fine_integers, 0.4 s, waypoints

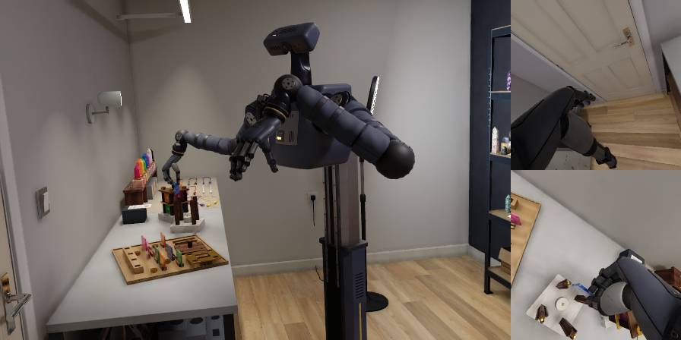R 212 -794 229, -21 14 -97, 81 -53 -25, 1, tips 15 35 125, 21 52 123, 5 50 121, -13 68 122, -28 70 109. L 457 320 436, 0 0 -100, -100 0 0, 96, tips 15 12 123, 21 -106 124, 4 -106 125, -13 -107 122, -28 -104 102. Base. Camera 1071 1307 625, -52 -84 -16, -84 54 -6
21212,-79358,22866,-25628,-13861,1780,106,1486,3459,12530,2050,5153,12291,490,4977,12085,-1262,6777,12152,-2756,6994,10943,45665,31951,43569,22228,-22192,-60,9600,1501,1199,12308,2112,-10566,12424,397,-10619,12530,-1256,-10690,12154,-2816,-10436,10223,0,0,0

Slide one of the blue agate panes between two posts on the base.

21373,-79344,14779,-25353,-14152,1779,0,1498,4052,12355,2029,4801,12137,496,4621,11874,-1260,6782,12149,-2751,7012,10944,45685,31954,43555,22225,-22190,-62,9600,1500,1197,12309,2112,-10565,12424,397,-10619,12530,-1257,-10691,12154,-2816,-10436,10223,1,-1,1
